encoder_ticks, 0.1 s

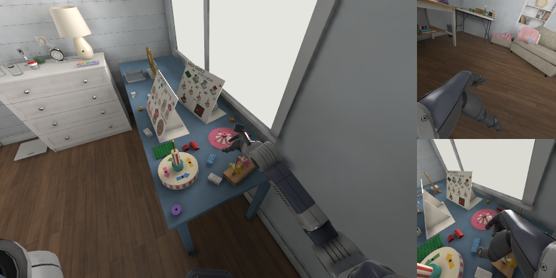R joints 34 35 -63 99 13 -61 83, 585 -52 968, 31 63 -71, 89 -46 -2, 31, tips 15 15 124, 15 78 126, 6 44 74, -10 40 66, -21 39 59. L joints -42 -37 2 67 -28 -84 -134, 45 439 629, 37 67 -65, 87 -49 0, 96, tips 15 12 123, 21 -106 124, 4 -106 125, -13 -107 122, -28 -104 102. Torso joints 607. Base. Head 3 45. Camera 113 5 1471, 71 4 -71, 5 -100 0
2434,2450,1331,3169,2199,1348,2993,31,15,15,124,15,78,126,6,44,74,-10,40,66,-21,39,59,1569,1623,2066,2812,1728,1090,527,96,15,12,123,21,-106,124,4,-106,125,-13,-107,122,-28,-104,102,607,0,0,2048,2083,2559

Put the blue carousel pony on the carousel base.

2521,2418,1336,3196,2201,1356,2959,30,15,15,124,15,79,126,6,43,74,-10,40,66,-21,39,59,1568,1623,2066,2812,1728,1090,526,96,15,12,123,21,-106,124,4,-106,125,-13,-107,122,-28,-104,102,607,0,0,2048,2083,2559
